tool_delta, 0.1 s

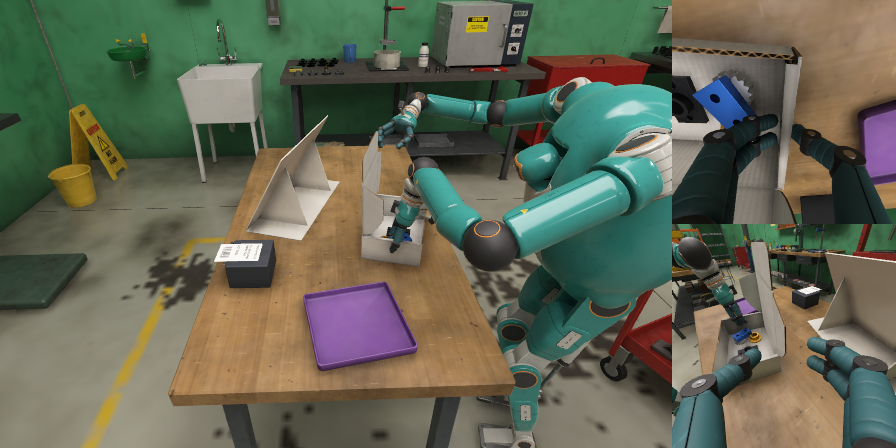R 175 483 1253, -50 36 -79, -85 0 53, 50, tips 0 -34 146, 12 33 146, -12 33 147. L 150 634 880, -24 97 6, -24 0 -97, 12, tips 0 14 145, 12 -14 146, -12 -15 146. Base. Camera 1495, -1 54 84, 100 2 0

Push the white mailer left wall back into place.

R500500500t500500500i500500500m500500500 L501500501500500500531t500519500i500484500m500484500 B500500500
